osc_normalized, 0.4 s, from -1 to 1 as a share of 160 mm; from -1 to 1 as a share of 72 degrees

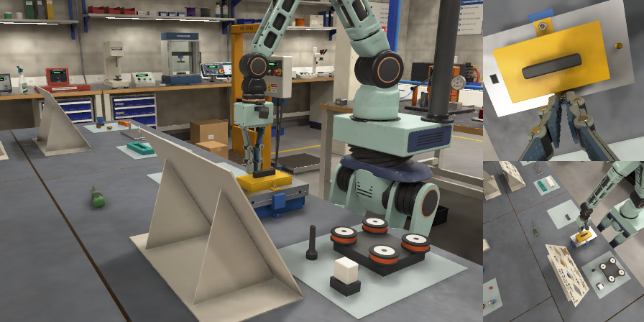R 405 -103 110, 0 0 -100, 100 -1 0, 10. Base. Camera 1080 872 442, -53 -81 -26, -84 55 0

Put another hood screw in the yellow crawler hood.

[-0.003, 0.004, -0.061, 0.000, 0.000, 0.000, 1.00, 0.000, 0.000, 0.000]
